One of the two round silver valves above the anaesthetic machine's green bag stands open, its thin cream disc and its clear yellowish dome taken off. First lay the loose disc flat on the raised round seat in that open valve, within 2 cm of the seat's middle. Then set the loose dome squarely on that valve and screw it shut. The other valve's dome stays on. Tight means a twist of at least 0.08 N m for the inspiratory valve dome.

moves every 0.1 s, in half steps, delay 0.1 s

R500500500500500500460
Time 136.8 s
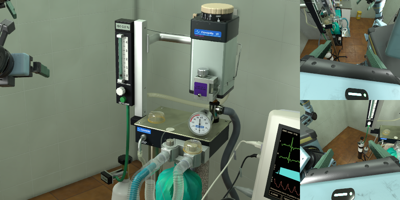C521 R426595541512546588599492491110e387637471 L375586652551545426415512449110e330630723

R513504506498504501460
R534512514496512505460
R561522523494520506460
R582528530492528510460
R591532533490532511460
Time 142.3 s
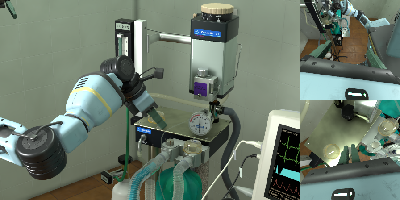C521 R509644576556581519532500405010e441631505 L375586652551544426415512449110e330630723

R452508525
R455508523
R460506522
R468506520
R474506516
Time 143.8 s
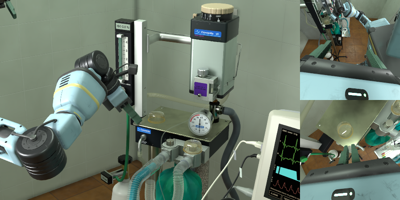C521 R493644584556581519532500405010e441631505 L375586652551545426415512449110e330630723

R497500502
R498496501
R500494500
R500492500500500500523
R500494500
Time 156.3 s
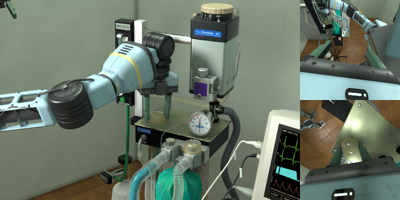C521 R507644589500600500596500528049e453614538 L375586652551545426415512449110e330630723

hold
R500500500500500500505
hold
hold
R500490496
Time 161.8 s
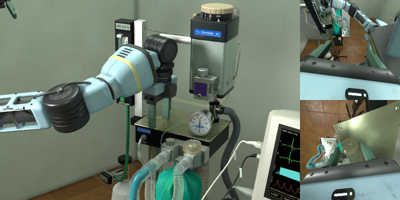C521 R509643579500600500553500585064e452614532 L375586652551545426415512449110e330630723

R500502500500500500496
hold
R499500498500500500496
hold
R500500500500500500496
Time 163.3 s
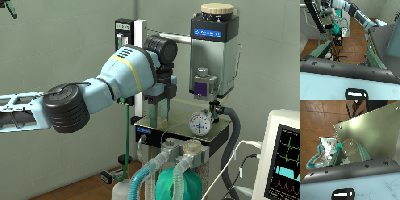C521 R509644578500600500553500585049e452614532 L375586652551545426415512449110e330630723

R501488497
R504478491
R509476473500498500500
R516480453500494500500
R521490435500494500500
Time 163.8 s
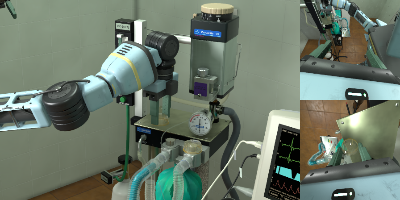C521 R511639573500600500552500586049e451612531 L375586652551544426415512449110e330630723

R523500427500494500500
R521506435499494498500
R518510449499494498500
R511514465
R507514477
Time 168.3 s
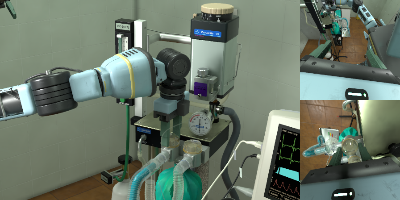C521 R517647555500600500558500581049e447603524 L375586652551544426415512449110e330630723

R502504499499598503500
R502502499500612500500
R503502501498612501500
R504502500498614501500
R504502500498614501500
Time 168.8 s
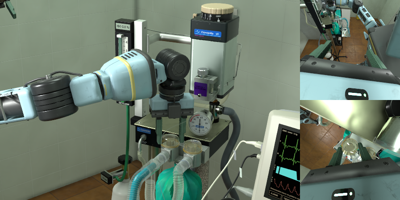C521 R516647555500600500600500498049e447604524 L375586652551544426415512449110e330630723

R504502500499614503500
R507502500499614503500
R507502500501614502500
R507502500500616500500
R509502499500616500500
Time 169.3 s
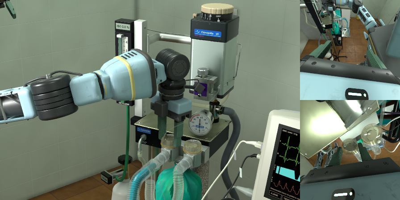C521 R516647555499600499549500413049e447604524 L375586652551544426415512449110e330630723

R509500499500616500500
R510500496499614498500
R510500496499614498500
R510500496499616498500
R509500495497616499500
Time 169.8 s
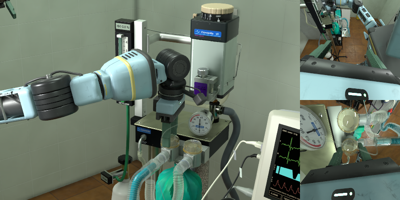C521 R516647556499600501450500414049e447604524 L375586652551544426415512449110e330630723

R509500495497616499500
R509500495496614500500
R507500493497606502500
R507500493497594502500e502506503
R506500491497580502500
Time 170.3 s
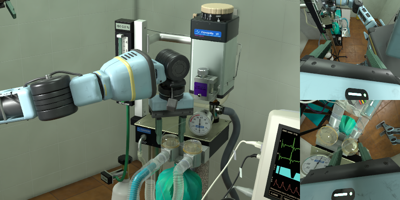C521 R516647556500600501400500493049e447605523 L375586652551544426415512449110e330630723

R505500492497568502500
R505500492498556501500
R505500492498544501500
R505500492499534503500
R505500492499526503500
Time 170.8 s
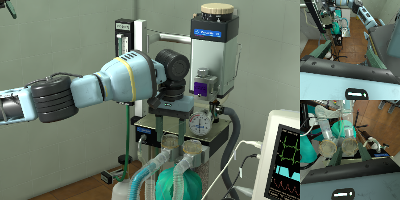C521 R517647556500600500408500538049e447605524 L375586652551544426415512449110e330630723

R503500493498520501500
R503500493500514500500
R503500493500512500500
R503500493500512500500
R503500493498508501500
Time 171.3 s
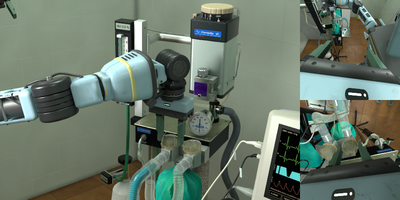C521 R517647556500600501413500550049e447605523 L375586652551544426415512449110e330630723

R503500493498506501500
hold
R503500493500506500500
hold
R503500493500504500500
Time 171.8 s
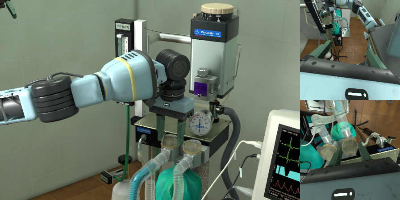C521 R517647556500600500415500553049e447605524 L375586652551544426415512449110e330630723

hold
hold
R502500496500504500500
R502500499498506501500
R502500499498508501500
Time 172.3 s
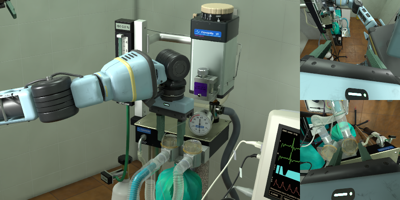C521 R517647556500600500416500555049e447605524 L375586652551544426415512449110e330630723

R500500500500510500500
R500500500500510500500
R500500500500510500500
R500500500500510500500
R500500500500510500500
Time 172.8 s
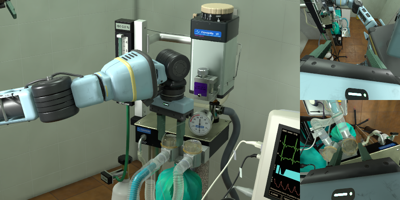C521 R517647556500600500421500562049e447605524 L375586652551545426415512449110e330630723

hold
hold
R500500500500502500500
hold
hold
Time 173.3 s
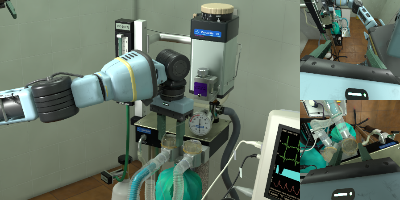C521 R517647556500600500422500563049e447605524 L375586652551545426415512449110e330630723

hold
hold
R500500500500500500510
R500500500500500500506
hold
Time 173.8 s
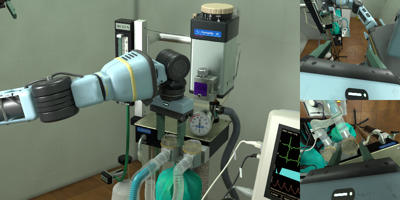C521 R517647556500600500422500563056e447605524 L375586652551545426415512449110e330630723

hold
R500498500
R500490500
R500480500499498498500
R497468499499490494500
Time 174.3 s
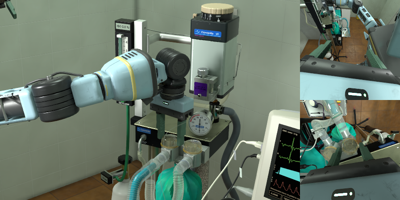C521 R517645556501600500422501562055e447604524 L375586652551545426415512449110e330630723

R493462500496482490500
R486462499494476487500
R479466501493470485500
R477474500494468483500
R477480500494470483500e485520457
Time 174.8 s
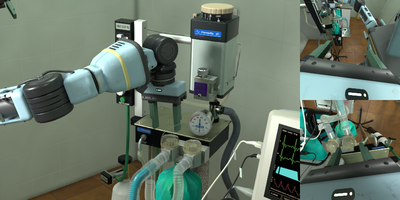C521 R513636556513599496410514542055e443603516 L375586652551544426415512449110e330630723

R474482500494470483500e488522461
R472484501492470484500
R471482502494470483500
R471484502495470484500
R472484501493470485500
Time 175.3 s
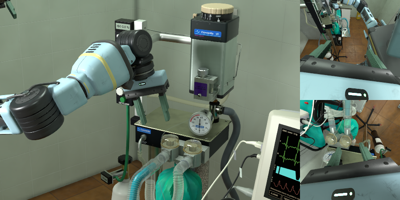C521 R505632556530595497406530515055e439608506 L375586652551544426415512449110e330630723

R473486502493472485525e489526474
R476486503493474485500e492528479
R479490501495478489500e491520482
R484492501498484492500e494516487
R489492502499488494500
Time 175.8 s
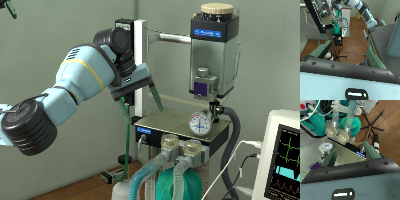C521 R499628557541591500409541492080e436614501 L375586652551545426415512449110e330630723

hold
hold
hold
R500500500
hold
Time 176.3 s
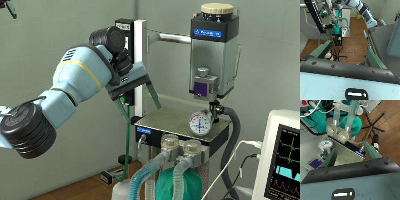C521 R499628557542591501410542490080e436615500 L375586652551545426415512449110e330630723

hold
hold
hold
hold
hold
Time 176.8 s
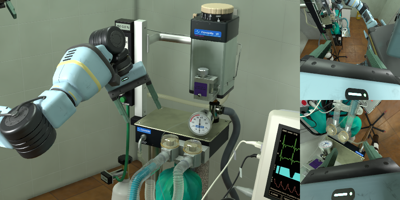C521 R499628557542591501410542490080e436615500 L375586652551545426415512449110e330630723

hold
hold
hold
hold
hold
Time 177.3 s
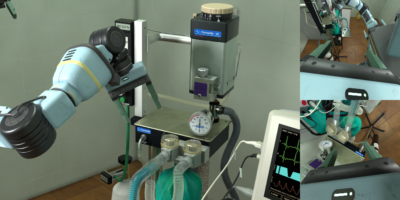C521 R499628557542591501410542490080e436615500 L375586652551545426415512449110e330630723

hold
hold
hold
hold
hold
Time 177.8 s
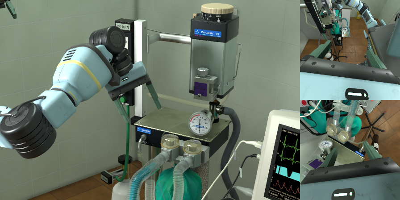C521 R499628557542591501410542490080e436615500 L375586652551545426415512449110e330630723

done
